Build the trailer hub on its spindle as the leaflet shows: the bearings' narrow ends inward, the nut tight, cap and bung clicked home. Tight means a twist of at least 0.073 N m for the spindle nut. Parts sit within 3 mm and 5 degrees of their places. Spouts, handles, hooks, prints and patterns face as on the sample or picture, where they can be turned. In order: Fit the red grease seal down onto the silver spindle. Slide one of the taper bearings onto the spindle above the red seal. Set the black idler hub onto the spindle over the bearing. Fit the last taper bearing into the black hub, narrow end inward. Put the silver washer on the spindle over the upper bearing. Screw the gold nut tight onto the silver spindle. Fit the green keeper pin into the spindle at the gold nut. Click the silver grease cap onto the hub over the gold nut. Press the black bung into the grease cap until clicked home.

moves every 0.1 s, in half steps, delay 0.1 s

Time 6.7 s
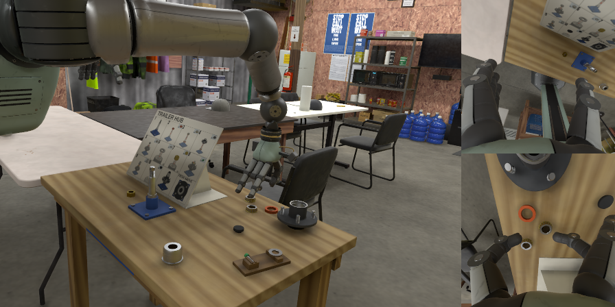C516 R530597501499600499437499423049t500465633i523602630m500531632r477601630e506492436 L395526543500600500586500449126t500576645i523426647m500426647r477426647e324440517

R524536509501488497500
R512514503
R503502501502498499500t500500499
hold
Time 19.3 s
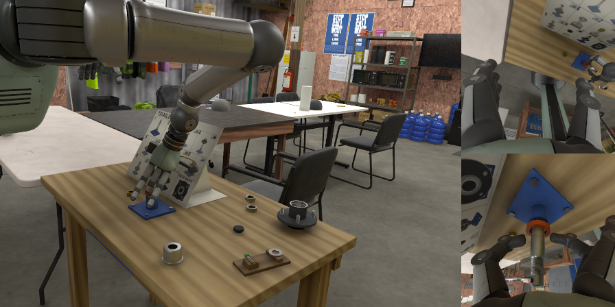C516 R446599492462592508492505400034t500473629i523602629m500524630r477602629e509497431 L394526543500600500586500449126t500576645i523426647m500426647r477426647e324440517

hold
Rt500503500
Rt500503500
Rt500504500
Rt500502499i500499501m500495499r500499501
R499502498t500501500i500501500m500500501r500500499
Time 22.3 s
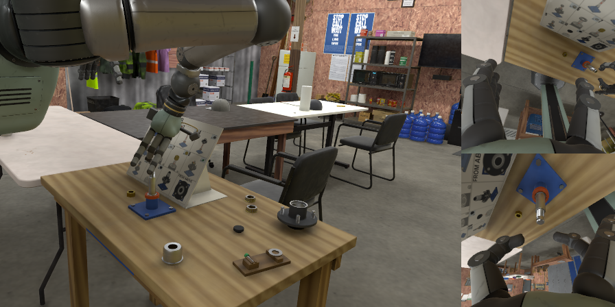C516 R446575493462592508492505400049t500467632i523601631m500534635r477601631e510484427 L394526543500600500586500449126t500576645i523426647m500426647r477426647e325440517

Rt500497502
Ri500503497
Rt500501499m500501500
Rt500496502m500505503
Rt500484507m500517507
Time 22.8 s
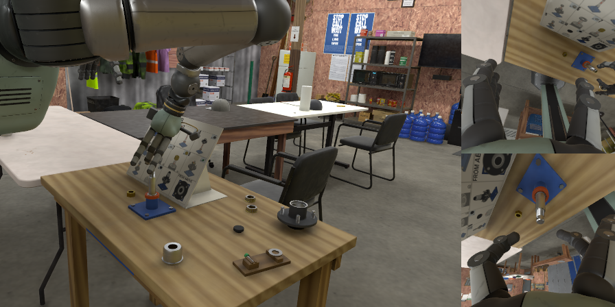C516 R446575493462592508492505400060t500460638i523601631m500538639r477602630e510484427 L394526543500600500586500449126t500576645i523426647m500426647r477426647e324440517

Rt500474509m500523508
Rt500472505m500528504
Rt500481502m500521501
Rt500490500
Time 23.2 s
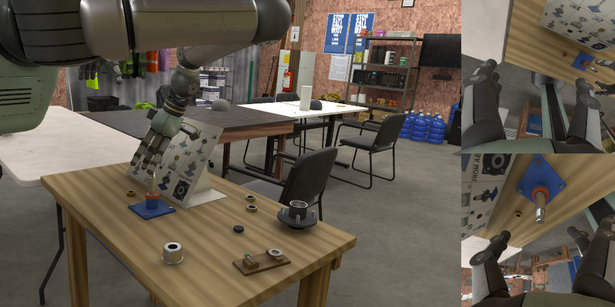C516 R446575493462592508492505400107t500438646i523601631m500562647r477602630e510484427 L394526543500600500586500449126t500576645i523426647m500426647r477426647e324440517

Rt500493499
hold
hold
R503486497t500507500i500502498m500496500
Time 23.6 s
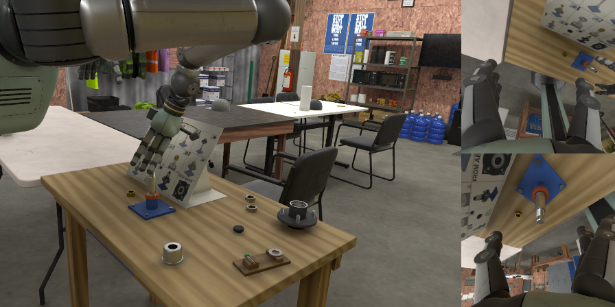C516 R446575493462592508492505400126t500426645i523601631m500574647r477602630e510484427 L394526543500600500586500449126t500576645i523426647m500426647r477426647e324440517

R515474494502498499500t500511500m500493500
R543476484503494497500t500511500m500490500
R571486473503488492500t500509499m500490499
R587492469504484489500t500507499m500490499e513480455
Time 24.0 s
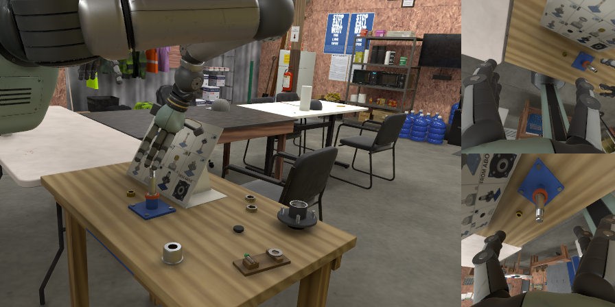C516 R450571491463592508495506400115t500435646i523600631m500567647r477602630e512482423 L394526543500600500586500449126t500576645i523426647m500426647r477426647e324440517

R594492470506480489500t500506499m500490499e510478457
R591494469505478487500t500505500m500489500e507482462
R593496473504474485500t500506500m500489500
R595500478506472484500t500507500m500488500
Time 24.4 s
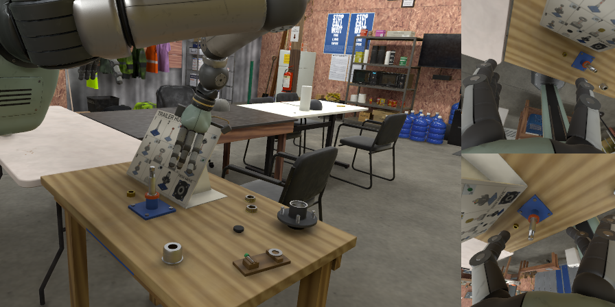C516 R470570485469595507510510401095t500442645i523600632m500554646r477602630e514478413 L395526543500600500586500449126t500576645i523426647m500426647r477426647e324440517

R593504488505470482500t500508500m500488500
R592510502504468483500t500508500m500488500
R591516515503466481500t500508500m500495500
R586524528503466481500t500508500m500495500
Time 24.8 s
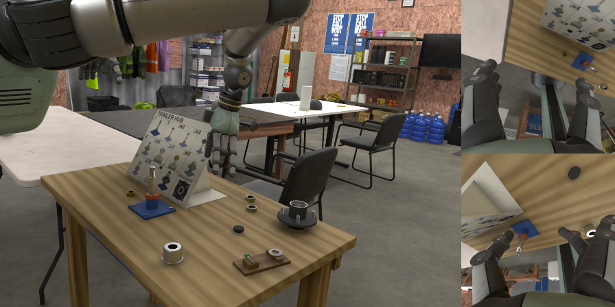C516 R492571482479598504533511406074t500449645i523600632m500540646r477602630e515476410 L395526543500600500586500449126t500576645i523426647m500426647r477426647e324440517

R578528540503466481500t500509500
R572532551502470484500t500509500m500498500e480518570
R565536559500472485500t500502500i500502498m500493500e475528578
R554542564501476487500t500511498i500500499m500479495r500496503e471544584
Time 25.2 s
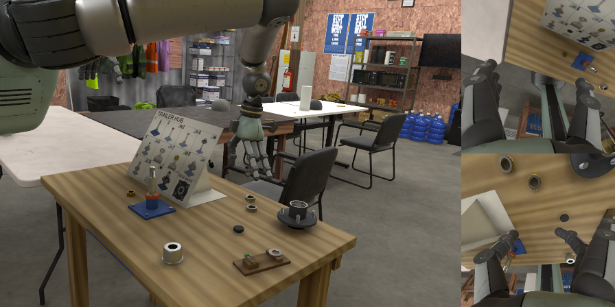C516 R510577491490600502556507418061t500458645i523600632m500536646r477602630e511477421 L395526543500600500586500449126t500576645i523426647m500426647r477426647e324440517

R543548569500478489500t500502500i500503497m500501500r500501499
R531554572500482491500t500502500m500506501
R517558575501488493500i500504496e440568593
R500560570i500504496r500501499e433578588
